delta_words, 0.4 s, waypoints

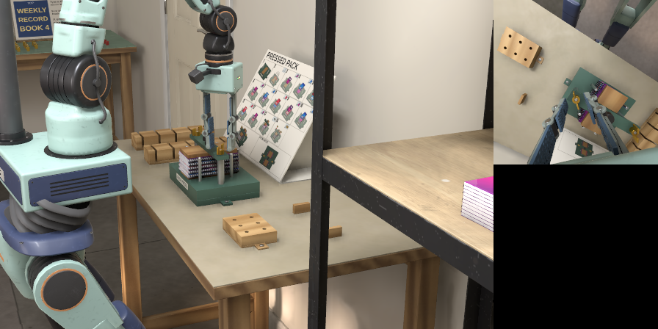R -63 514 1717, 0 100 0, -93 0 37, 40. Camera 662, 0 32 95, 100 0 0

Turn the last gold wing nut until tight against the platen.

R right 8 up 67 away 5 ccw 6
